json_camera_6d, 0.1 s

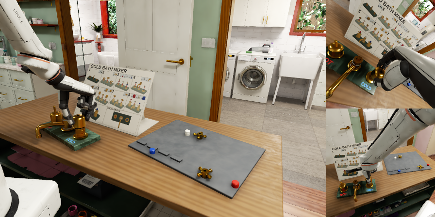R -339 39 860, -2 93 36, 56 -29 77, 40, tips 22 35 177, 34 96 178, 9 96 178, -15 61 79, -31 60 72. Base. Camera 464, 2 -93 -36
{"arm": {"position": [-0.339, 0.039, 0.860], "rotation": [-0.825, -0.222, 0.520, 0.565, -0.289, 0.773], "gripper": 0.040, "thumb": [0.022, 0.035, 0.177], "index": [0.034, 0.096, 0.178], "middle": [0.009, 0.096, 0.178], "ring": [-0.015, 0.061, 0.079], "little": [-0.031, 0.060, 0.072]}, "base": [0.000, 0.000, 0.000]}

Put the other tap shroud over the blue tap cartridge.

{"arm": {"position": [-0.339, 0.039, 0.860], "rotation": [-0.825, -0.222, 0.520, 0.565, -0.289, 0.773], "gripper": 0.025, "thumb": [0.023, 0.054, 0.172], "index": [0.032, 0.086, 0.175], "middle": [0.009, 0.087, 0.175], "ring": [-0.015, 0.062, 0.079], "little": [-0.031, 0.060, 0.072]}, "base": [0.000, 0.000, 0.000]}
